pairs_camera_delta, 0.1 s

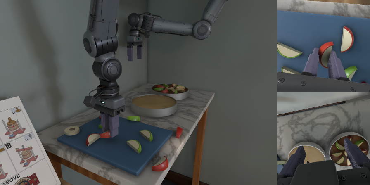R -21 -202 1088, 0 96 29, 50 -25 83, 94. L -95 127 615, 0 96 29, -80 -18 58, 26. Base. Camera 351, 0 -96 -29

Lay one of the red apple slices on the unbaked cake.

R: position x=+0 y=+0 z=+0 | L: position x=+10 y=-36 z=+11 rotation rx=+0.0 ry=+0.1 rz=-0.1 grip=-1 | base forward=+0 left=+0 turn_left=+0.0
